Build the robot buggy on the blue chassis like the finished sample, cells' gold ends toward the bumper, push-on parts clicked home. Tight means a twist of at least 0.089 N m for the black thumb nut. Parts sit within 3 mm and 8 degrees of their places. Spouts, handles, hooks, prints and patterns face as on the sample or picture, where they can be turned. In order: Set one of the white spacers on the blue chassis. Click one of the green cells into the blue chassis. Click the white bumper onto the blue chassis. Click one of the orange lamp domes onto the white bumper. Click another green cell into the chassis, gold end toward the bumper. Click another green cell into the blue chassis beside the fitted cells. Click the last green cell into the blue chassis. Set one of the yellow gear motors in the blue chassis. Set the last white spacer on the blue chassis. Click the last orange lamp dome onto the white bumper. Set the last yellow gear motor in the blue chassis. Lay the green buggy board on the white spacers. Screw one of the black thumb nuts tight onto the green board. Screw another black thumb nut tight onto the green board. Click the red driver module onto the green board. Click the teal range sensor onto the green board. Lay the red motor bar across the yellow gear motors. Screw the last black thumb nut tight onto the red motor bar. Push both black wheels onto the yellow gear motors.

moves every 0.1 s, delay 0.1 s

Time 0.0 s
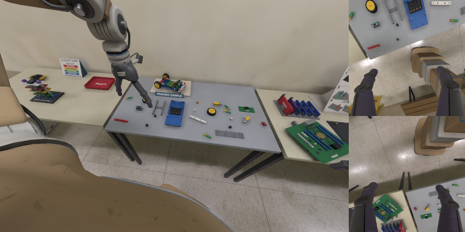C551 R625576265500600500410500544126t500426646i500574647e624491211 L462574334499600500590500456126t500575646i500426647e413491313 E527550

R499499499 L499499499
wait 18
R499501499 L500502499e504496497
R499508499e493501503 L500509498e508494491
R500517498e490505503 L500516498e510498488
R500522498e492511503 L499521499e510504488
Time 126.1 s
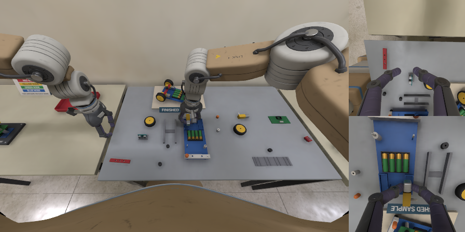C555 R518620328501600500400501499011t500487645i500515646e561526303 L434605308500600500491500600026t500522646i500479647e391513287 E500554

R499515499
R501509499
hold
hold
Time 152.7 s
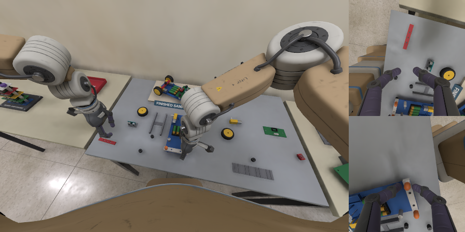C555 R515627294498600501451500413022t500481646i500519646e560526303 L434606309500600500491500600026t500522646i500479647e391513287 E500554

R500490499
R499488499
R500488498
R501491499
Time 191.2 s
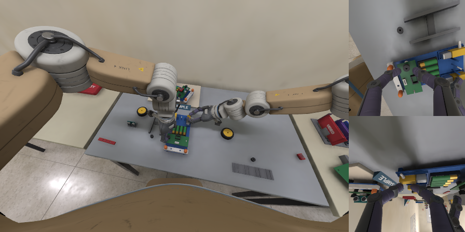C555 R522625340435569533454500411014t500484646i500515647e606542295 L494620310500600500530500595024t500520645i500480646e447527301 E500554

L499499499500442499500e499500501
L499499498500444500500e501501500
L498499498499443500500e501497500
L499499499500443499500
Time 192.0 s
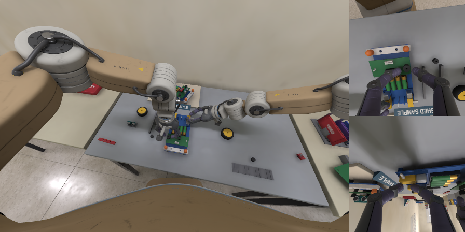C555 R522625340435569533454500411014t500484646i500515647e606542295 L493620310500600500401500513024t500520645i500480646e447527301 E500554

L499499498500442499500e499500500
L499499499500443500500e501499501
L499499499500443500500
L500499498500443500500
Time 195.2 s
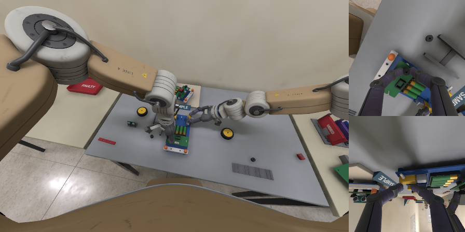C555 R522626340435569533454500411015t500484646i500515646e606542295 L493624310500600500474500596010t500513645i500486646e451521300 E500554

Rt500511496i500483493 L500499499500558500500e501501500
Ri500484494 L500499498500557500500e500499500
Rt500507497i500494498 L499498499501557500500e500501500
Rt500496502i500513505 L499498499501557500500e498502501
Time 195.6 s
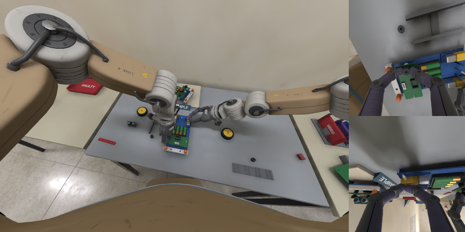C555 R522626340436569533454500411000t500488644i500502641e606542295 L494624310500600500547500588010t500513645i500486646e451521299 E500554

Rt500495502 L499499499501557500500e501501500
Rt500495502i500513505 L500499499500556500500e501501500
R499501498t500495502i500512505 L500499499500556500500e501501500
Ri500512505 L499499499500557500500e500499500
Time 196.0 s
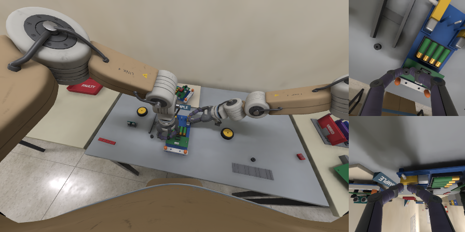C555 R522626340436569533454500411006t500485646i500508643e606542295 L494624310500600500598500521010t500513645i500486646e451521300 E500554

Ri500513505 L499499498501557500500e500500500
Rt500501500i500513505 L499498498501557500500e498502501
Rt500502499i500513504 L499498499500557500500
Ri500513504 L499499499500557500500
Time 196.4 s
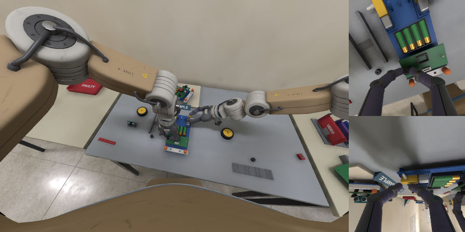C555 R522626340436569533454500411013t500483647i500512646e606542295 L494624309500600500579500439010t500513645i500486646e451521300 E500554

L498499499500556500500
Ri500512504 L498498499500544500500t500492497i500512496
L498498499500521500500t500501500i500501500
Lt500502500i500498500
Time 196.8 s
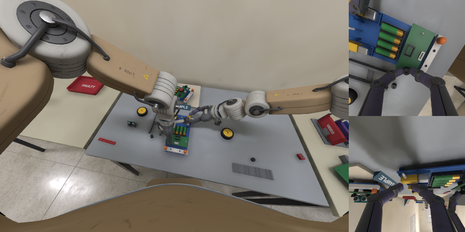C555 R522625340435569533454500411017t500484646i500517647e606542296 L494624309500600500520500402012t500514646i500485646e454517298 E500554

Lt500504500i500496500
Ri500503501 L499499499500500500500t500503500i500496500
Ri500502501 Li500497500
Ri500501501 Lt500503500
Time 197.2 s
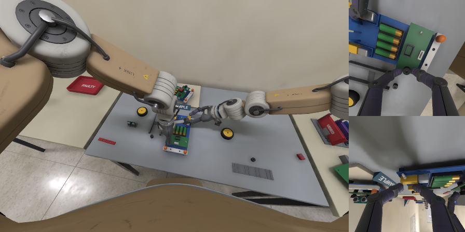C555 R522626340436569533454500411019t500484646i500520648e606542295 L493624309500600500519500402019t500517646i500482646e454517298 E500554

Li500499500
Ri500500501 Lt500502500
Ri500499500 Li500499500
L499498499t500501500
Ri500499500
Ri500498500 L499496499500496500500
L499493499500490500500
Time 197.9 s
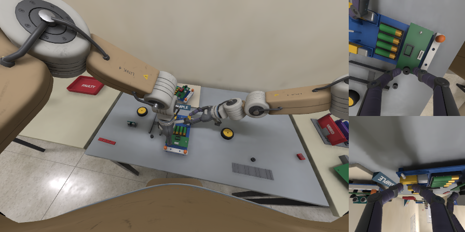C555 R522626340436569533454500411017t500484646i500518648e606542296 L494623309500600500520500402024t500521646i500480646e453516298 E500554

Ri500497499 L499492499500477500500
L500493499500458499500
Ri500496499 L500495500500447499500
Ri500496499 L499497500500443500500
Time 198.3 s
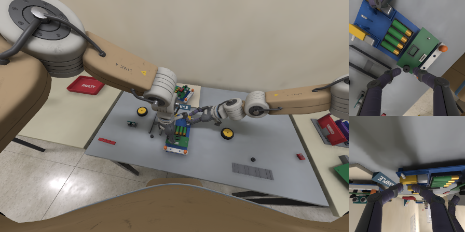C555 R522626340436569533454500411017t500484646i500518647e606542296 L494621309501600500562499422024t500521646i500480646e450518299 E500554

Ri500495499 L500498500500442500500
Rt500501500 L500498500500444500500
L499499499500443500500
Ri500494499 L499499499500442500500
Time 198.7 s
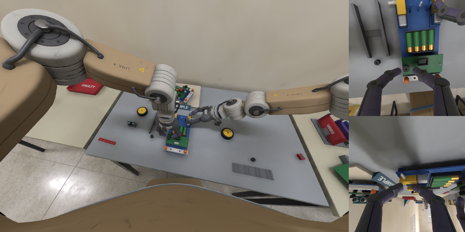C555 R522626340436569533454500411017t500484646i500517647e606542296 L494620310500600500600500497024t500521646i500480646e448524301 E500554

L499499500500442500500
Ri500493499 L499499500500443500500e499507501
Ri500493498 L499499499500443500500e500504500
L499499499500443500500e501500500
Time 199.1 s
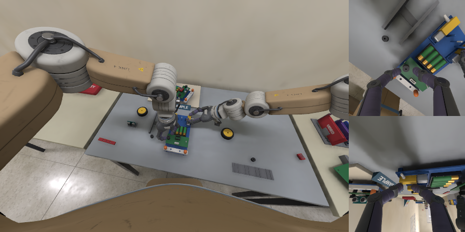C555 R522626340436569533454499411016t500484646i500517647e606542296 L494620310500600500573500568024t500521646i500480646e447527301 E500554

L499499499500443499500e499499500
Ri500494498 L499499499500443499500e498502500
Ri500494498 L499499499500443500500e501499501
Rt500501499 L499498499499443500500e501500500
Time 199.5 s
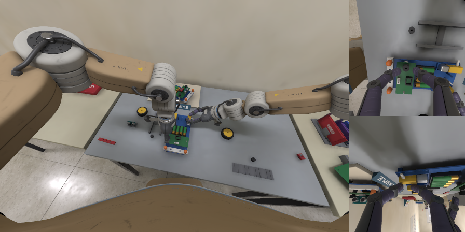C555 R522626340436569533454500411015t500484646i500516647e606542296 L494620310500600500495500600024t500521646i500480646e446528302 E500554

Ri500494498 L499498499499443499500e498500501
L498499498500442499500e498499500
Rt500501500 L498499498500442500500e500500500
L499499498500442500500e501501500
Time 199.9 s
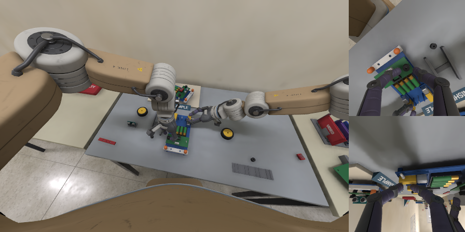C555 R522627340436569533454500411013t500485646i500514646e606543296 L493621310501600500415500552024t500521646i500480646e446528302 E500554

Rt500501500i500496499 L499499498499442500500e500502501
L499498499499442499500e499500501
L499499499500443499500e499501501
Rt500501500i500497499 L499500498500443500500e501500500
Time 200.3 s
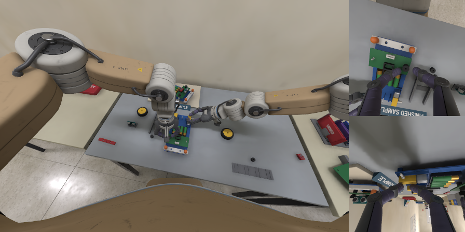C555 R522628340436569533454500411012t500485646i500513646e606544295 L493622310500600500405500468024t500521646i500480646e446529302 E500554

Ri500498500 L500499498500442500500
L500498499500443500500
L499498499500455500500
Ri500499500 L499499499500479500500
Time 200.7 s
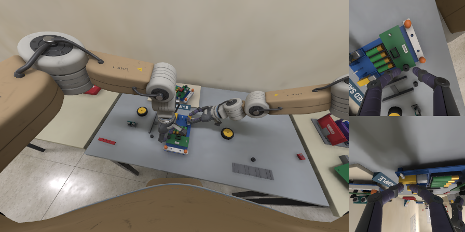C555 R522626340436569533454500411012t500485646i500513646e606542295 L493620309500600500461500408024t500521646i500480646e446531302 E500554

hold
hold
R500502498i500500501 L499502498500503499500
R500503498t500500501 L500506498500506499500
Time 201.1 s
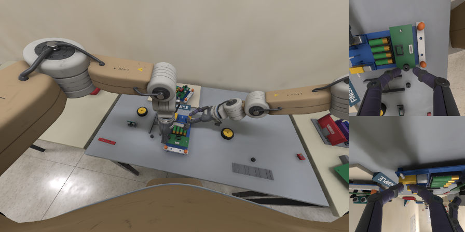C555 R522626340436569533454500411012t500485646i500513646e606542295 L494620309500600500472500404024t500521646i500480646e446531302 E500554

Ri500501500 L500507499500507500500e504499499
L499505499500506500500t500495500i500505500e502498499
Ri500502501 L499502499500505500500e502500500
Rt500499500i500502501 L499500499500504500500e501502500
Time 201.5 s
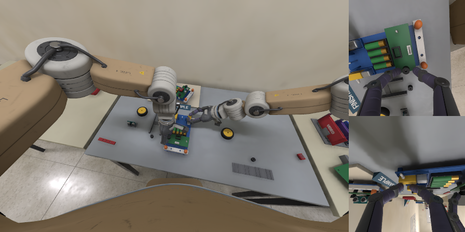C555 R522626340436569533454500411012t500485646i500513646e606542296 L494623309500600500462500407020t500518646i500482647e446531302 E500554

R500503498 L499500499501503500500t500495500i500499500
Ri500502501 L499500499501503500500t500495500i500499500
L499499499500503500500
Ri500503501 L499499499500507500500t500497498i500507498
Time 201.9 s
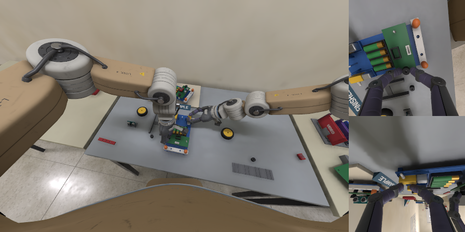C555 R522626340436569533454500411012t500485646i500513646e606542296 L494624309500600500458500409015t500513646i500482647e446532302 E500554

Rt500498500 L499500499500526500500t500492496i500516494
L499500499500546500500t500486493i500524490
Ri500504502 L499499499500554500500t500486493i500523490e504487500
L498499499500557500500t500485493
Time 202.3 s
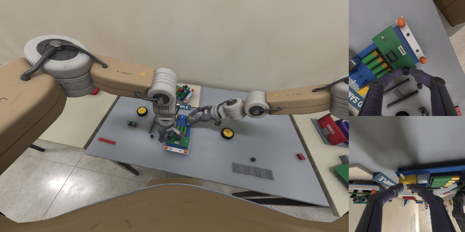C555 R522626340436569533454500411012t500485646i500514646e606542295 L494624309500600500427500432011t500513645i500485646e447530302 E500554

L498499499500558500500
Ri500505502 L499499499500556500500e505487498
L499499499501557500500
L499499499501557500500
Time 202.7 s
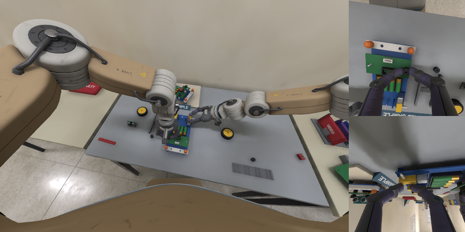C555 R522626340436569533454500411012t500485646i500514646e606542295 L494624310500600500401500511010t500512645i500485646e449524301 E500554

L499499499500556500500e504494498
Rt500498501i500506503 L500499499500556501500e501500500
L500499499501557501500e502503500
L499499499501556500500e500499500
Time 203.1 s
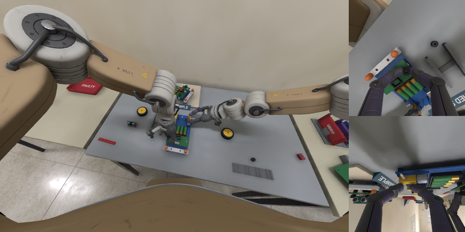C555 R522626340436569533454500411012t500485646i500514646e606542295 L494624310500600500453500588010t500512645i500486646e451521300 E500554

Ri500507502 L499499498500557500500e500500500
L500499498500556500500e501502500
Rt500498501 L500499498500557500500e501501500
L499499498501558500500e501503500
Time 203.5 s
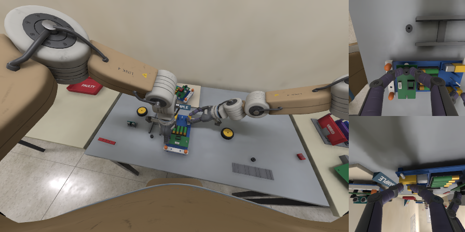C555 R522626340436569533454500411013t500485646i500514646e606542295 L494624310500600500526500597010t500513645i500486646e451521300 E500554

Ri500507503 L499499498501557500500e501503500
L499499498501556500500e501503500
Rt500497501 L499499498501556500500e500500500
L499499498500556500500e500501500
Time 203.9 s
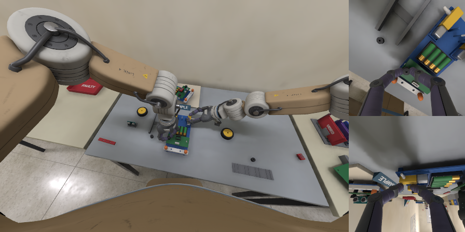C555 R522626340436569533454500411013t500485646i500514646e606543295 L494624310500600500591500542010t500513645i500486646e451522300 E500554

L498499498500557501500e500499500
Ri500508503 L498499498501556500500e500500500
L498499498501558500500e498502501
L498499498500558500500
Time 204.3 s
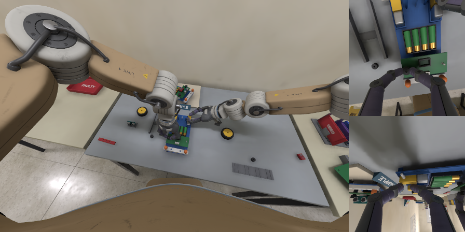C555 R522626340436569533454500411013t500485646i500515647e606542295 L494624310500600500591500459010t500513645i500486646e451521300 E500554

L498499498500558501500
L498499498500553500500t500489495i500516493
L498498498500533500500t500496498i500506498
Ri500508502 L498498499500512500500t500501500i500499500
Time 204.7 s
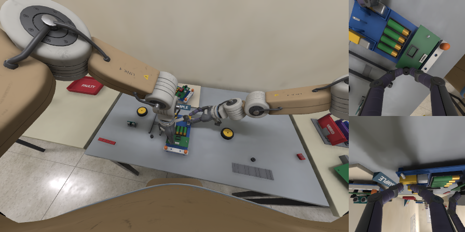C555 R522626340436569533454500411014t500484646i500515647e606542295 L494624309500600500524500403011t500512645i500485646e453517298 E500554

Lt500504500i500498500
Lt500505500i500497500
hold
Lt500502500
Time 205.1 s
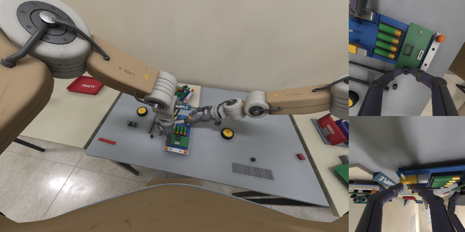C555 R522626340436569533454500411014t500484646i500515646e606542295 L494624309500600500520500402017t500516645i500482646e453517298 E500554

Lt500502500
Lt500502500i500499500
hold
Rt500498500 L499497499
L499495499500494500500t500501500i500499500
L499493499500484500500
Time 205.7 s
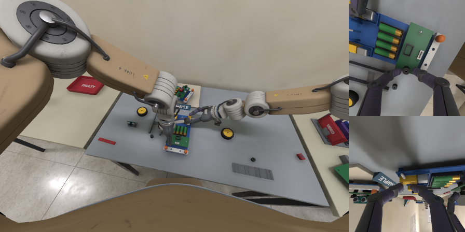C555 R522626340436569533454500411014t500484646i500515646e606542295 L494623309500600500520500402023t500520645i500481646e453517298 E500554

L500492499500467500500
L500492499500451500500t500501501
L500495500500445500500
L499498500500443499500
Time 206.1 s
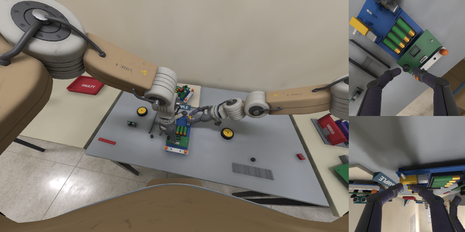C555 R522626340436569533454500411015t500484646i500515646e606542295 L494621309500600500563500422024t500521646i500480646e451518299 E500554

L499499499500442500500
L499499500500442500500
L500499500500442500500
Rt500499501i500507503 L499499499500442500500
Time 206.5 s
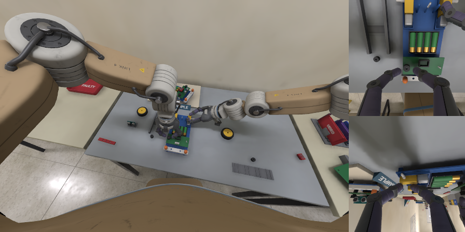C555 R522626340436569533454500411015t500484646i500515646e606542295 L494620310500600500600500498025t500521646i500480646e448524301 E500554

L499499499500443500500e498510502
Rt500500501 L499499499500444500500e500505502
L499499499500444500500e501500501
L499499499500442499500e499500501
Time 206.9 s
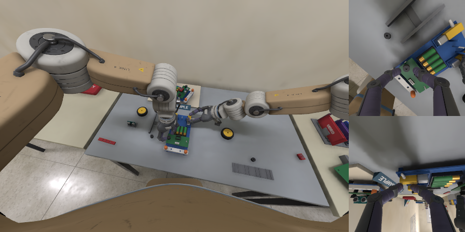C555 R522626340436569533454500411015t500484646i500515647e606542295 L494621310500600500557500582025t500521646i500480646e447528301 E500554

L498498499500443499500e498500501
Rt500499500 L498498499499443500500e500502500
L499499499499444500500e502500500
L499499499500443500500e502498500
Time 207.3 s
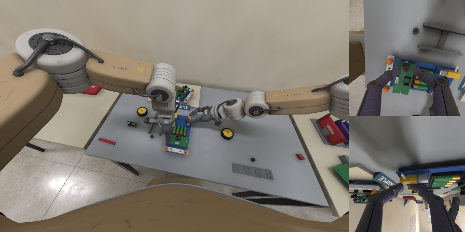C555 R522626340436569533454500411014t500484646i500515647e606542295 L494620310500600500474500597025t500521646i500480646e446528302 E500554

L498499499500441500500e500500501
L498499498500443499500e498500501
L499499498500444499500e499499501
L499499499499442499500e500499500
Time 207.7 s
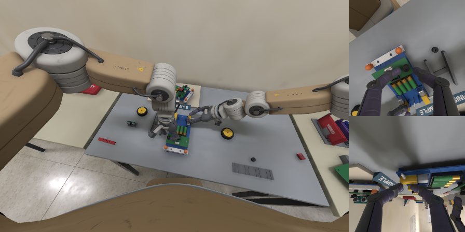C555 R522626340436569533454500411015t500484646i500515647e606542295 L494620310500600500409500542025t500521646i500480646e446527302 E500554

Rt500500499 L499499499499442500500e501501501
L499499498500442500500e501502500
Ri500506502 L499499497500442500500e501500500
Ri500506502 L499498499500443499500
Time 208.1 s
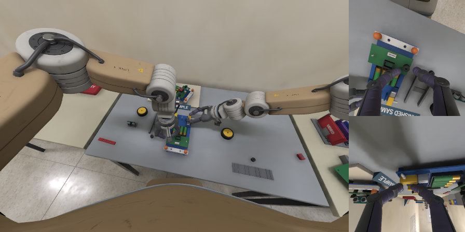C555 R522626340436569533454500411015t500484646i500516647e606542295 L494620309500600500410500457025t500521646i500480646e446527301 E500554

L500499499500443499500
Rt500500501 L499499499499447499500e499507501
L499499499500466500500
L499499499500488500500
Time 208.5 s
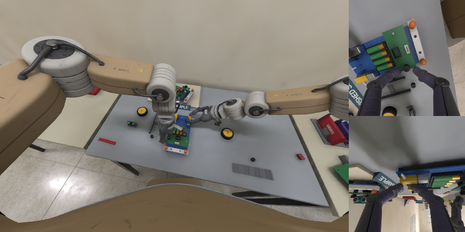C555 R522627340436569533454500411015t500484646i500516647e606543295 L494622309501600500462500408025t500521646i500480646e445531302 E500554

Ri500505502
hold
Rt500501500 L499499499
Ri500505501 L499502499501503500500
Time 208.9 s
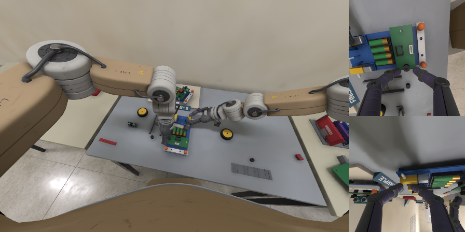C555 R522628341436569533454500411015t500484646i500516647e606544296 L494623309500600500472500404025t500521646i500480646e446533302 E500554

Ri500504501 L499505498501506500500
Rt500500499 L499506498500507500500
L499505499500506500500t500494500i500504500
L499503499500505500500
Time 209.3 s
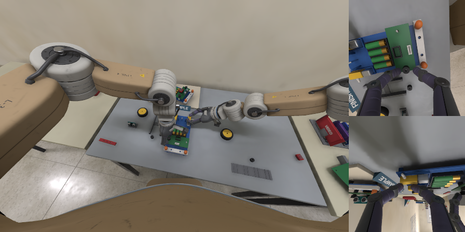C555 R522628341436569533454500411015t500484646i500516646e606544296 L494625309500600500464500407025t500521646i500480646e446534302 E500554

L499500499500503500500t500494500i500504500
Ri500503502 L499499499500503500500t500494500i500505500
L499499499501503500500t500494500i500499500
L499499499501503500500t500499500i500501500
